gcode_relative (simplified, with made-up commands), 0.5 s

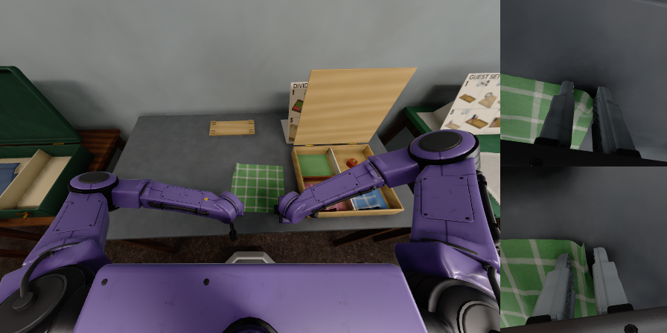R 339 -131 23, 26 1 -97, -97 0 -26, 22. L 339 71 23, 26 0 -97, -1 100 0, 22. Base. Head 0 57. Camera 120 0 709, 54 0 -84, 0 -100 0

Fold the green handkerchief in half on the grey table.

T1 G91 G1 X-19.0 Y-0.2 Z18.8 A0.0 B6.7 C0.1 S22.1
T2 G91 G1 X-18.3 Y-0.9 Z18.5 A0.1 B6.6 C0.0 S21.9
